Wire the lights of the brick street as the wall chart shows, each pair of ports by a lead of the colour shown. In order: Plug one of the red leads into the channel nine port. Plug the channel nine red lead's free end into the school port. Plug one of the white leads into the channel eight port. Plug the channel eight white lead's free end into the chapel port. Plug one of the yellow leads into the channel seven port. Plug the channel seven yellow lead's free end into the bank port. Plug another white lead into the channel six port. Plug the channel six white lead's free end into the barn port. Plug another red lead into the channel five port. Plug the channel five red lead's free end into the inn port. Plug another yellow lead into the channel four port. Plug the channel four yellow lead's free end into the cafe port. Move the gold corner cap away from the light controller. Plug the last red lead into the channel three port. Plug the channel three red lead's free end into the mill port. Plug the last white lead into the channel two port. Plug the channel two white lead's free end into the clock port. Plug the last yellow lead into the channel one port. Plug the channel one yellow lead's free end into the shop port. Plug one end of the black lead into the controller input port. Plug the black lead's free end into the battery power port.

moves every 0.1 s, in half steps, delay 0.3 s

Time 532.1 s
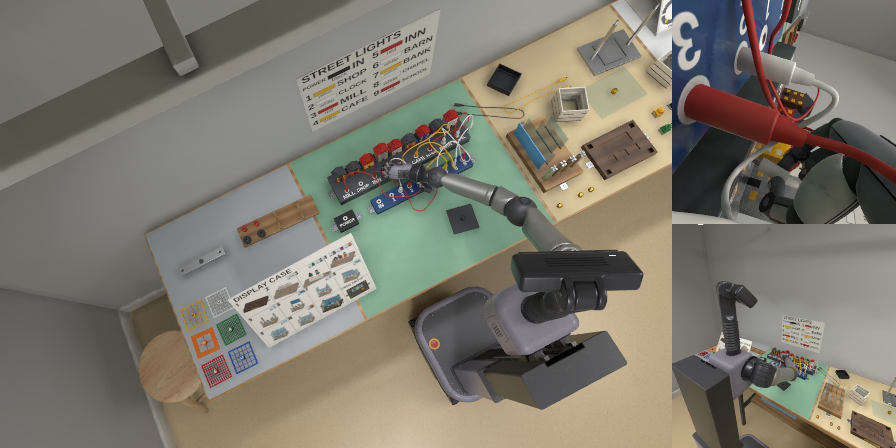C574 R505907420459553574409480464001t514528590i516546592m506538553r491537547e604863359

R500504498
R498506496
R498506494
R496508490
R497510488
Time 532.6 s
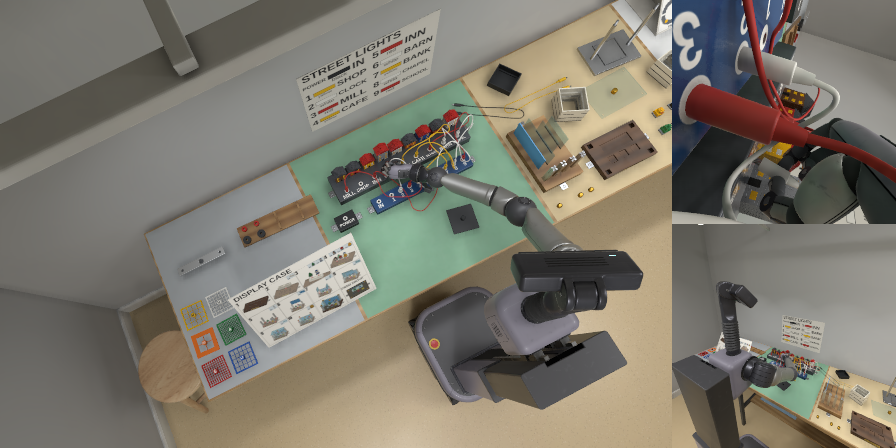C574 R505907420459553574409480464001t514529590i516546591m506538553r491537547e604864359

R497514488
R498516492498500500500
R498518494498500502500
R500520496
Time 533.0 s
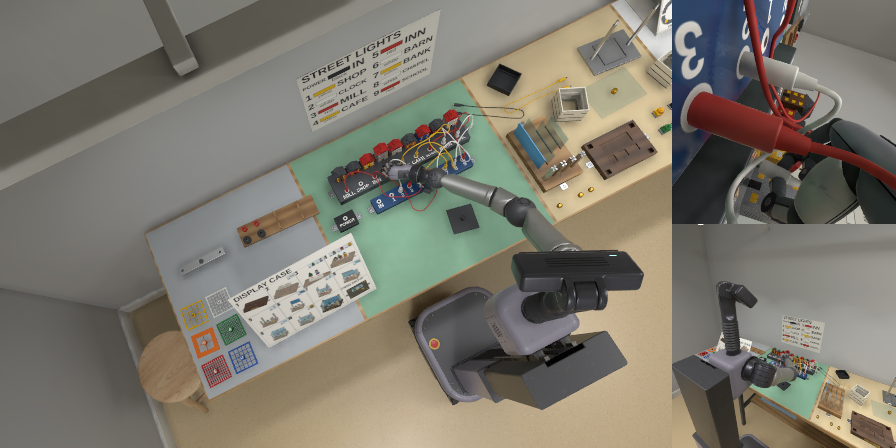C574 R505908419459553574409480464001t513529590i516546591m506538553r491537547e604864359

R500522496498500502500
R502522498
R502522498498500502500
R502518500
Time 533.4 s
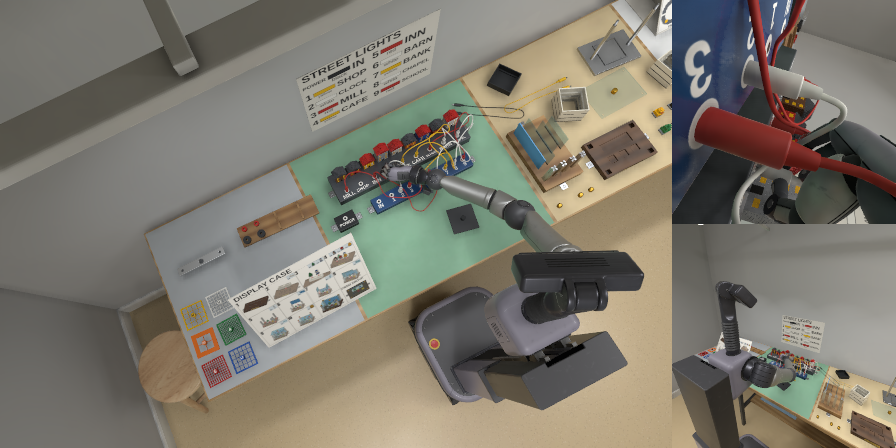C574 R505909419458553574409478464000t511530590i516546591m506538553r491537547e603866357

hold
R502518500
hold
hold
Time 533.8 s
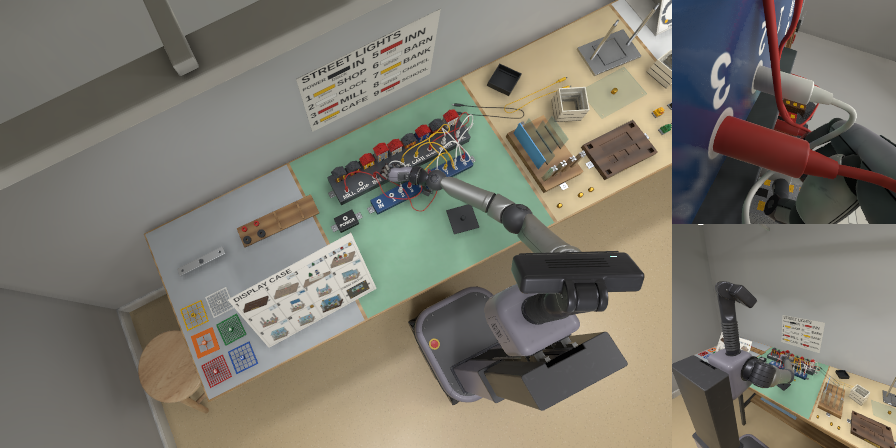C574 R505910418457552574410476464000t510530590i516546591m506538553r491537547e601868355

hold
R502508498
R502500496500500500500
R500496498
R500494498
